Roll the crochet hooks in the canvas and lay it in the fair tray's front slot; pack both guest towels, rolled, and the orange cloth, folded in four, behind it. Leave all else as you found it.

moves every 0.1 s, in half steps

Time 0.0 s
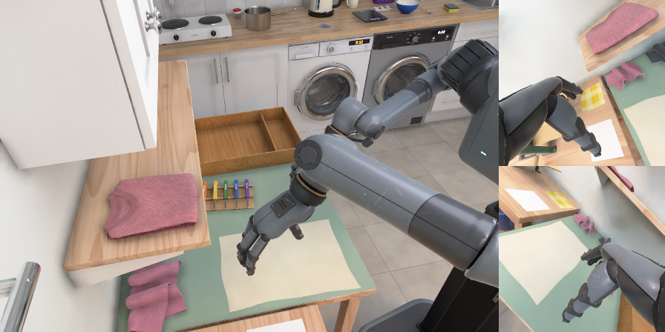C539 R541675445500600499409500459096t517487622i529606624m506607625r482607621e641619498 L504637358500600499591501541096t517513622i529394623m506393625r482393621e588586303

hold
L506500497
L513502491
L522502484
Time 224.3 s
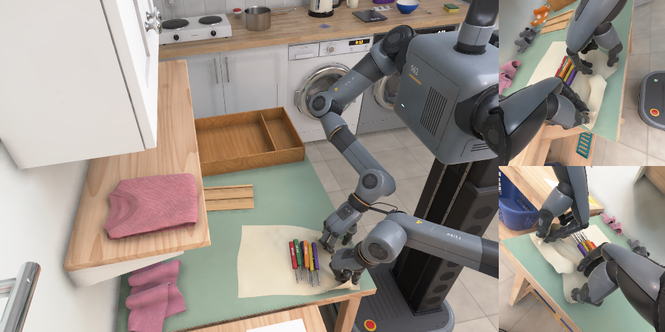C539 R556714416497600499410497456034t516521624i526572625m506572625r487540566e557654514 L558712386520597486580476446000t516463625i524450625m506450626r486458556e643637338

R498504500t502513498i500494499m500493498r500500497
Rt502520495i499491498m500490497
R496504498500500500500i499492499r500500497
R498502498t501510497i500494499m500494499r500500497
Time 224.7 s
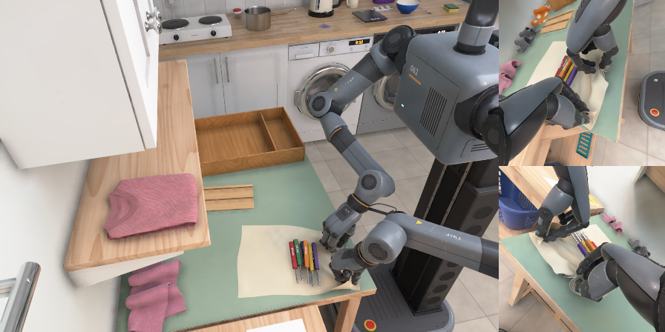C539 R555714415497600499410497456006t518540619i525563623m506562622r487540563e557654514 L558713386520597486580476446000t516463625i524450625m506451626r486458556e643637338

R498502500t500505499i500495499m500496499r500500497
R498504500t500504499i500496499m500496499r500500497
R498506500i500496500m500496500r500500497
R498506498t500504500
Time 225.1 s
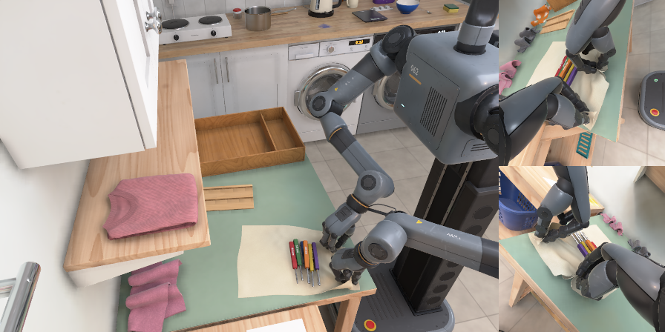C539 R555715415497600498410496456000t518543619i525559623m506558622r487540559e557654514 L558712386520597486580476446000t516463625i524450625m506451626r486458556e643637338

R498506500i500496500m500497500r500501498
R498506500t501506499i500496499m500496499r500501498
R496506500t501506498i500495499m500496499
Rt501507498m500496499r500501499
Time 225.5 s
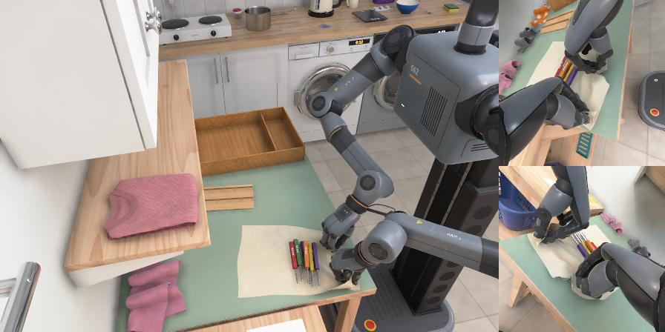C539 R554715415497600498410496456000t518544620i524556622m506556622r487541557e557654514 L558712386520597486580476446000t516463625i524450625m506451626r486458556e643637338

R496506500i500496499m500496499
Rt500505498i500496499m500496499r500501499
R498506500t501506498
R496506500
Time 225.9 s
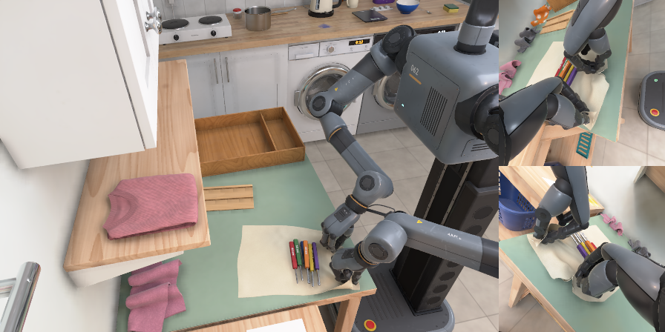C539 R554715415497600498410496456000t517545620i524555622m506553622r486543556e557654514 L558712386520597486581476446000t516463625i524450625m506451626r486458556e643637338

R496504500t501507498m500497499
Ri500496499
R498506500
Rt501507497i500495499m500497499
Rt502508497
R498504500m500497499
Ri500495498
Ri500494498m500496498
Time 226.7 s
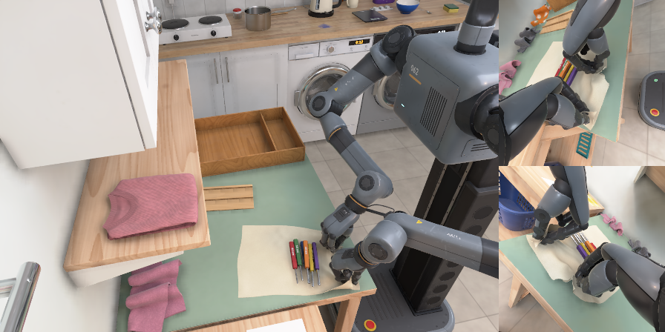C539 R553714414497600498410497456000t517545620i524554623m506551622r486543556e557654514 L558712386520597486580476446000t516463625i524450625m506450626r486458556e643637338

hold
Rt502509497
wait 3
R498504502t502509496 L500498498
R498500502
R498496504502502498500 L500496498
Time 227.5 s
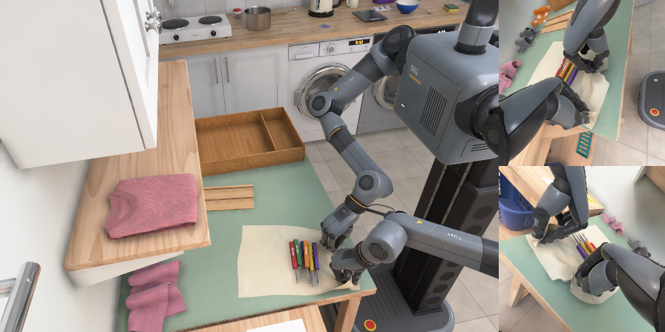C539 R553714415497600499410497456000t517546620i524555624m506551622r486543556e557654514 L558712386520597486580476446000t516463625i524450625m506450626r486458556e643636337

R498492504 L500494498502498500500
R499486506502502498500 L500492496
R499482506502502498500 L500490496500496500500
R499482506502502498500m500497499 L500490496
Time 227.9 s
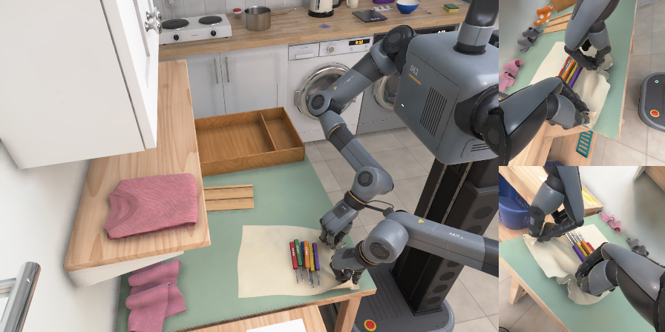C539 R553711416499600500409499458000t517546620i524555624m506551622r486543556e556653515 L558710385520597487582476447000t516463625i524450625m506450626r486458556e644635337

R497484508502504496500 L499490494500496498500
R495486511501506494500 L499488492500496498500
R497492508502504496500t500496503i500498501m500500502r500498511 L497490494500496500500
R499498506502502498500
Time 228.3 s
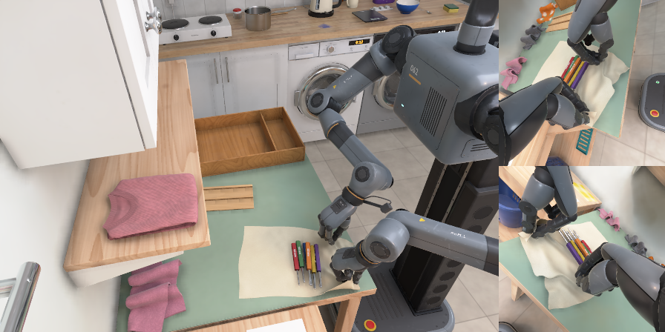C539 R552709418502600501408503461000t517544622i524556625m506551623r487541562e556653516 L558708384521597488583476450000t516463625i524450625m506451626r486458556e644634336

Ri500496501
Rt500502499i500496498m500498499r500500502
Rt500502499i500496498m500499499r500500497
R502494500498500502500i500497498m500499500
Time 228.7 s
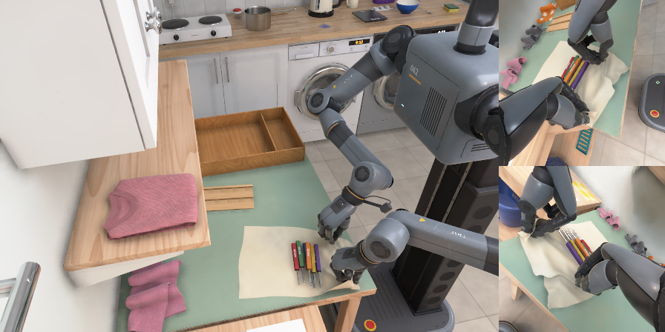C539 R552709418502600501408503461000t517543623i524554625m506550623r487540565e556653517 L558708384521597488583476450000t516463625i524450625m506451626r486458556e644634336

R504488502498500504500t500502500r500500497
R506484503499500506500r500500497
R508484501497502506500r500501498
R506488499
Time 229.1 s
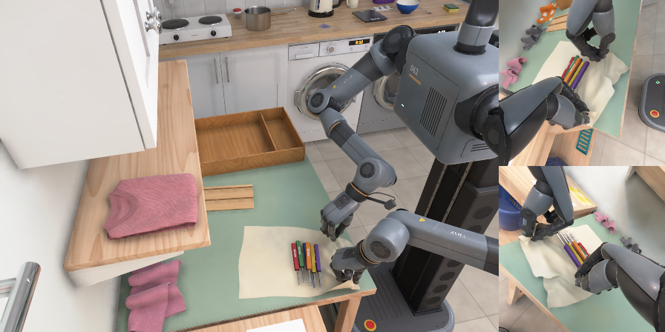C539 R554705418498600499408498462000t517543623i524554625m506550624r487541562e556653517 L558708384521597488583476450000t516463625i524450625m506451626r486458556e644634336

R502496500498500502500
hold
R500500500
Ri500497499
Rt499498500i500502501m500501500
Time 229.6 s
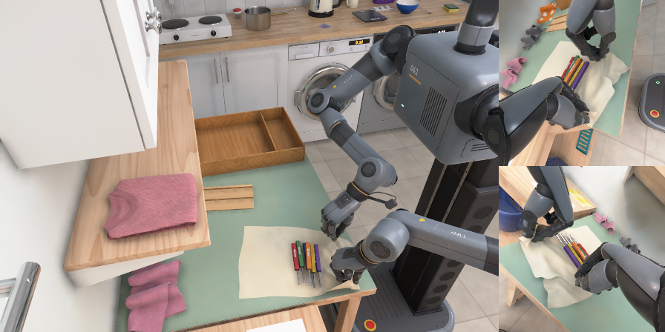C539 R554705418498600498408497461000t517543623i524555625m506550624r487541561e556653517 L558708384521597488583476450000t516463625i524450625m506451626r486458556e644634336

Rt499484503i502517504m500509503r500497507
Rt498465503i503534503m500530505r501501532
Rt500458501i504544498m500542503r499527555
Rt501461496m500539498r495565549
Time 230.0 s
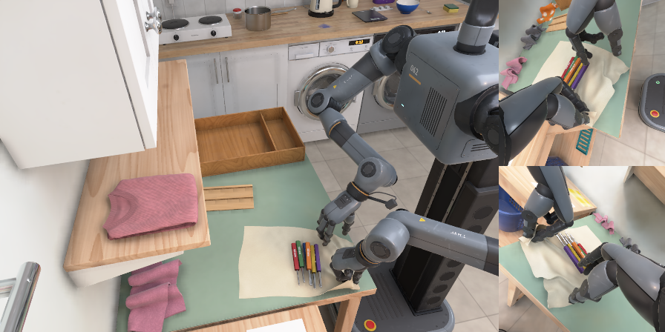C539 R554705418498600499408497461053t516513627i527587628m506578629r487542597e556653517 L558708384521597488583476450000t516463625i524450625m506451626r486458556e644634336

Rt501474495m500523497r495562525
Ri501508497m500512497
Rm500509498r499514498
hold
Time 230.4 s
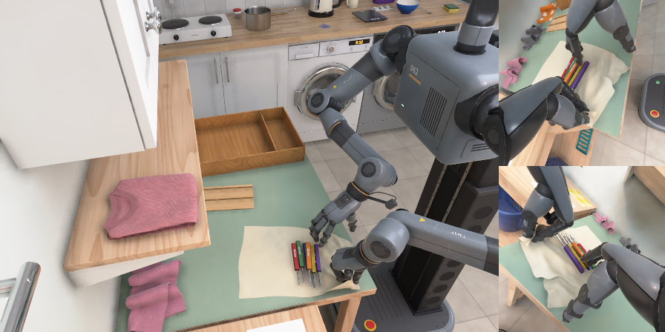C539 R554705418498600499408497461096t517487622i529602625m506605625r482606622e556653517 L558708384521597488583476450000t516463625i524450625m506451626r486458556e644634336

Rt500503501i500501500m500500499r500500499
Rt500502501i500503499m500499500r500499499
R502500500t500504502i500501500r500500499
R504500498t500504501r500497500
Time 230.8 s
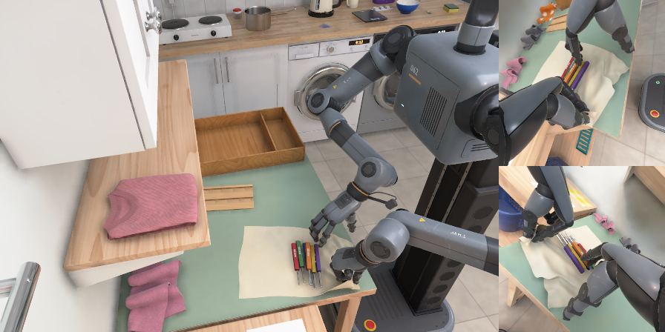C539 R554705418498600498408497461096t517491623i529604624m506605625r482605621e556653517 L558708384521597488583476450000t516463625i524450625m506451626r486458556e644634336

R504502498t500509502i500496501m500498500r501493500
R506502495502500500500t500504500i500498500r500497500
R508502495t500504500i500496500m500495500r501494500
R507502493t500503500i499494499m500491500r501494500
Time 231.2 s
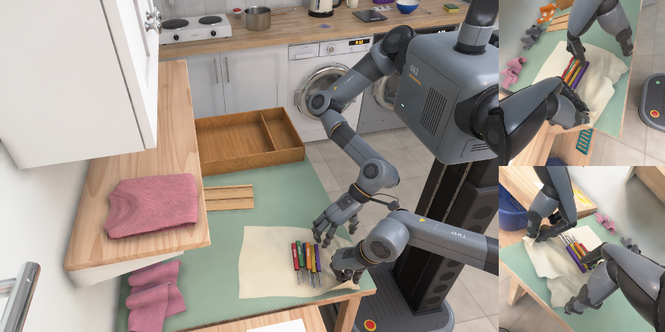C539 R555706417498600499408498461084t517497624i528595627m506601625r483598621e557654516 L558708384521597488583476450000t516463625i524450625m506451626r486458556e644634336

R507502493t500505500i500495498m500489500
R509502493t500509500m500489500r501491500
R509502493t500511500i500495499m500488500r501488500
R507502493t500511500i499490500m500488500r501487500
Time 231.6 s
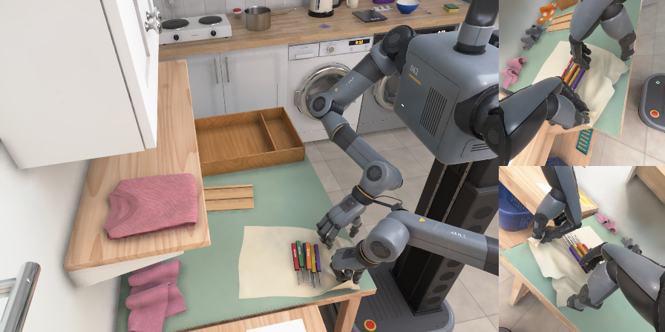C539 R557706416498600499408498461063t517507624i527588625m506586625r484586621e558655514 L558708384521597488583476450000t516463625i524450625m506451626r486458556e644634336

R505504493t500506500i499493500m500494500r500495500
R504506496t500504500i500497500m500499500r500496500
R502508498t499500500i500498500m500497500
R502508500t499503500i500496500m500496500r500497500
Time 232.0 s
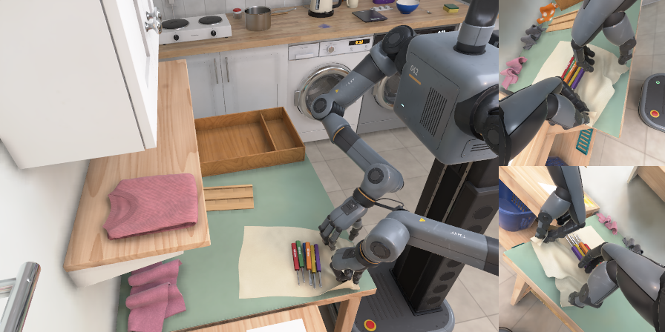C539 R558707415498600499408498461052t517512624i527582625m506581625r484580621e558655513 L558708384521597488583476450000t516463625i524450625m506451626r486458556e644634336

R500506500t500503500r500498500
R500506500t500506499i500497499m500498499
Rt501513498i499493499m500496499
Rt500501500i500499500m500499500
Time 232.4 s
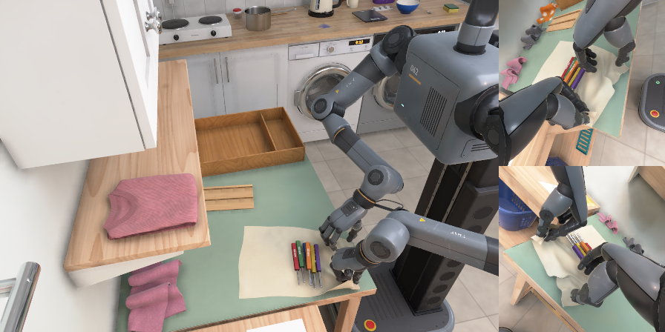C539 R558709415498600499408498461038t517521623i526575624m506576624r485579621e559656513 L558708384521597488583476450000t516463625i524450625m506451626r486458556e644634336

Rt500496501m500501501
Ri500503501
Rt500497500m500501500
hold
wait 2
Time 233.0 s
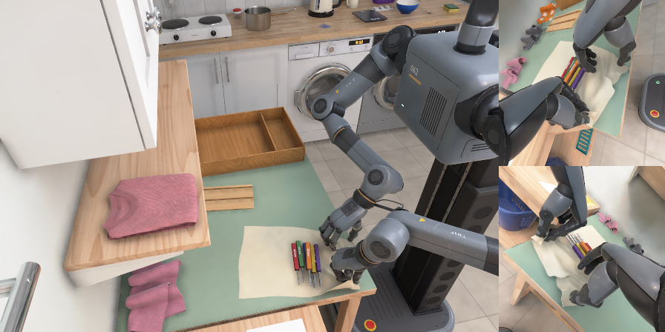C539 R558708415498600499408498461046t517515624i526578625m506578625r485579621e559656513 L558708384521597488583476450000t516463625i524450625m506451626r486458556e644634336

R500504502
R500506502
R500510500e496496498
R500512500
